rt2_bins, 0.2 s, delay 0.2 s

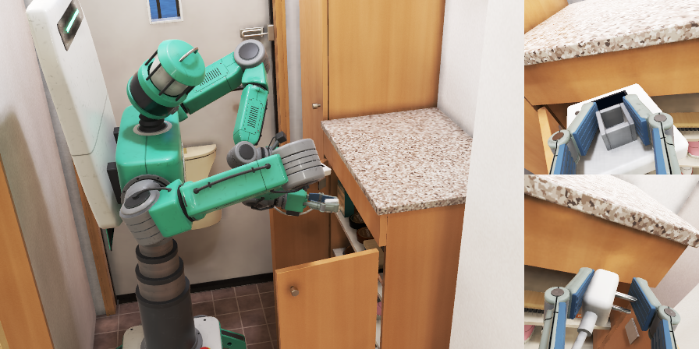R 508 -88 905, 96 -17 -21, -14 -98 14, 37. L 481 142 926, 93 20 -30, 21 -98 -2, 26. Base. Camera 159 -1552 1805, 9 88 -47, 99 -14 -6

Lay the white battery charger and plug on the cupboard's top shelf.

0 128 128 113 128 128 128 223 128 128 113 128 128 128 234 128 128 128
